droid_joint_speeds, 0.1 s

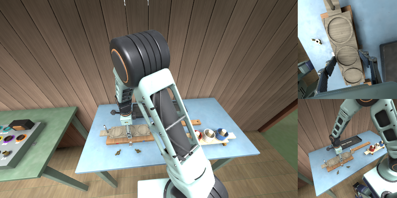R joints -37 33 -7 115 6 33 -65, 407 224 78, 0 -1 -100, 100 2 0, 85. Torso joints 374. Base. Camera 4 128 717, 74 -6 -67, -8 -100 0

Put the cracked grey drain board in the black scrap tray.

[-0.08, -0.32, -0.09, -0.02, -0.04, 0.33, 0.04, 0.45, 0.015, 0.000, 0.000, 0.00]
